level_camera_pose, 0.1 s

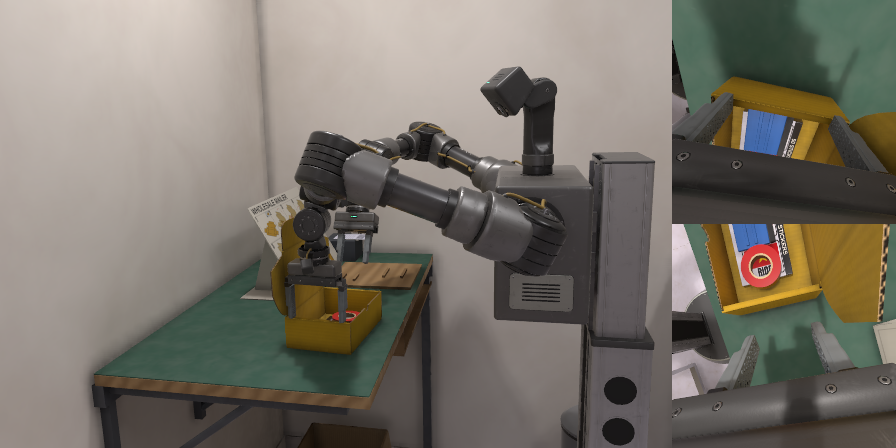R 27 413 1604, -15 91 -39, -94 0 35, 60. L -62 467 1327, 0 100 0, -93 0 36, 110. Base. Camera 553, -1 20 98, 100 4 0
R507603651485591461406500535060 L485617582500600500407500536110 B500500500

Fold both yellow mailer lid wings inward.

R504600659480583448406500535060 L484619582500600500407500536110
